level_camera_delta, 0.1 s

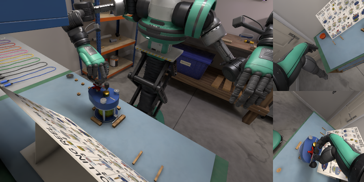R -122 327 493, 1 100 0, 81 -1 -59, 27, tips 15 26 124, 23 67 125, 6 68 125, -10 41 58, -21 39 53. L 337 218 337, 0 100 0, 56 0 83, 96, tips 15 12 123, 21 -106 124, 4 -106 125, -13 -107 122, -28 -104 102. Base. Camera 525, 8 60 79, 99 -12 0

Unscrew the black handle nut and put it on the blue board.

R502498499499549500501t500499500i501501500m501501500r500500504l500500503 L501500500 B500500500
